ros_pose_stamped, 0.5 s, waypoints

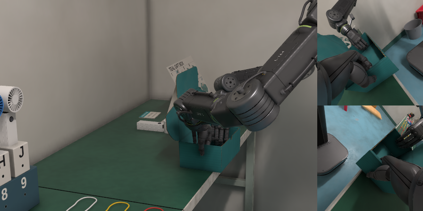R 407 -119 822, 1 -19 -98, -9 98 -19, 1, tips 14 48 102, 17 61 104, 3 61 103, -10 62 102, -23 63 92. L 420 101 860, 1 -5 -100, 2 100 -5, 12, tips 12 -23 102, 17 -45 101, 4 -51 101, -10 -57 102, -23 -58 92. Base. Camera -1 1522 1369, 36 -90 -24, -93 -37 -1
right_pose: {position: {x: 0.4072, y: -0.1194, z: 0.8224}, orientation: {x: -0.044, y: 0.994, z: -0.097, w: 0.002}}
right_gripper: {position: 0.0008}
right_thumb: {thumb_x: 0.0137, thumb_y: 0.0476, thumb_z: 0.1020}
right_index: {index_x: 0.0174, index_y: 0.0612, index_z: 0.1038}
right_middle: {middle_x: 0.0032, middle_y: 0.0607, middle_z: 0.1034}
right_ring: {ring_x: -0.0101, ring_y: 0.0617, ring_z: 0.1023}
right_little: {little_x: -0.0230, little_y: 0.0627, little_z: 0.0920}
left_pose: {position: {x: 0.4198, y: 0.1009, z: 0.8600}, orientation: {x: 0.009, y: 1.000, z: -0.026, w: 0.004}}
left_gripper: {position: 0.0120}
left_thumb: {thumb_x: 0.0119, thumb_y: -0.0234, thumb_z: 0.1021}
left_index: {index_x: 0.0171, index_y: -0.0452, index_z: 0.1011}
left_middle: {middle_x: 0.0036, middle_y: -0.0508, middle_z: 0.1014}
left_ring: {ring_x: -0.0104, ring_y: -0.0567, ring_z: 0.1019}
left_little: {little_x: -0.0231, little_y: -0.0584, little_z: 0.0917}
base: {forward: 0.0000, left: 0.0000, turn_left: 0.000}

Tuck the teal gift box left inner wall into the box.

right_pose: {position: {x: 0.4059, y: -0.1187, z: 0.8151}, orientation: {x: -0.044, y: 0.994, z: -0.102, w: 0.001}}
right_gripper: {position: 0.0000}
right_thumb: {thumb_x: 0.0191, thumb_y: 0.0799, thumb_z: 0.0779}
right_index: {index_x: 0.0171, index_y: 0.0454, index_z: 0.1004}
right_middle: {middle_x: 0.0033, middle_y: 0.0572, middle_z: 0.1030}
right_ring: {ring_x: -0.0102, ring_y: 0.0623, ring_z: 0.1023}
right_little: {little_x: -0.0229, little_y: 0.0625, little_z: 0.0920}
left_pose: {position: {x: 0.4188, y: 0.1027, z: 0.8470}, orientation: {x: 0.013, y: 1.000, z: -0.001, w: 0.000}}
left_gripper: {position: 0.0004}
left_thumb: {thumb_x: 0.0168, thumb_y: -0.0549, thumb_z: 0.0882}
left_index: {index_x: 0.0169, index_y: -0.0408, index_z: 0.0986}
left_middle: {middle_x: 0.0035, middle_y: -0.0511, middle_z: 0.1011}
left_ring: {ring_x: -0.0104, ring_y: -0.0565, ring_z: 0.1019}
left_little: {little_x: -0.0230, little_y: -0.0581, little_z: 0.0917}
base: {forward: 0.0000, left: -0.0002, turn_left: 0.000}
